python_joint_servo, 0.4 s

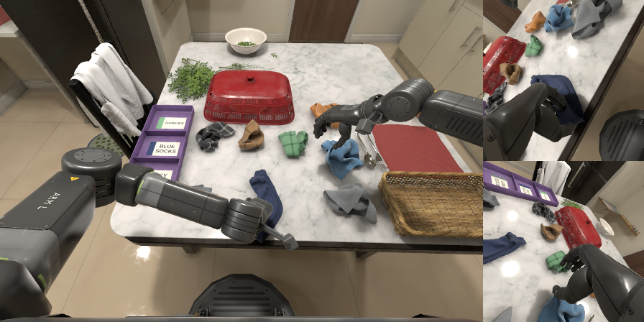R joints 89 62 -99 101 88 -42 -1, 502 -254 179, 0 1 -100, 77 64 1, 44, tips 15 18 124, 21 76 125, 4 77 125, -12 77 122, -27 79 109. L joints 65 15 -106 116 29 -77 82, 292 -50 31, -13 8 -99, -87 48 16, 36, tips 15 -21 124, 21 -73 125, 4 -73 125, -12 -73 122, -28 -75 109. Torso joints 320. Base. Head 0 52. Camera 78 -2 643, 60 0 -80, 0 -100 0
right.servo_j([1.557, 1.085, -1.729, 1.761, 1.530, -0.737, -0.019])
right.gripper.move(0.044)
right.move_thumb(0.015, 0.018, 0.124)
right.move_index(0.021, 0.076, 0.125)
right.move_middle(0.004, 0.077, 0.125)
right.move_ring(-0.012, 0.077, 0.122)
right.move_little(-0.027, 0.079, 0.109)
left.servo_j([1.128, 0.265, -1.843, 2.016, 0.500, -1.352, 1.438])
left.gripper.move(0.036)
left.move_thumb(0.015, -0.021, 0.124)
left.move_index(0.021, -0.073, 0.125)
left.move_middle(0.004, -0.073, 0.125)
left.move_ring(-0.012, -0.073, 0.122)
left.move_little(-0.028, -0.075, 0.109)
torso.move(0.320)
base.move(0.000, 0.000, 0.000)
head.move(0.001, 0.906)

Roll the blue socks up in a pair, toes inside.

right.move_ring(-0.012, 0.076, 0.122)
right.move_little(-0.027, 0.078, 0.109)
left.servo_j([1.128, 0.259, -1.832, 1.982, 0.560, -1.336, 1.407])
left.gripper.move(0.039)
left.move_thumb(0.015, -0.020, 0.124)
left.move_ring(-0.012, -0.074, 0.122)
left.move_little(-0.028, -0.076, 0.109)
head.move(-0.001, 0.904)
